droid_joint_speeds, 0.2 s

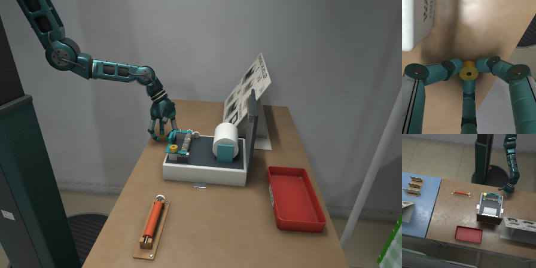R joints 60 9 70 -24 -49 -138, 247 -348 798, 0 6 -100, 2 100 6, 20, tips 0 -19 151, 16 9 152, -15 9 152. Torso joints 815. Base. Camera -606 -765 1353, 83 25 -50, 31 -95 2

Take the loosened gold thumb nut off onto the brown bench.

[0.00, 0.00, 0.00, 0.00, 0.00, 0.00, 0.96, 0.000, -0.029, 0.013, 0.035, 0.025, 0.024, -0.035, 0.025, 0.021, 0.000, 0.000, 0.000, 0.00]
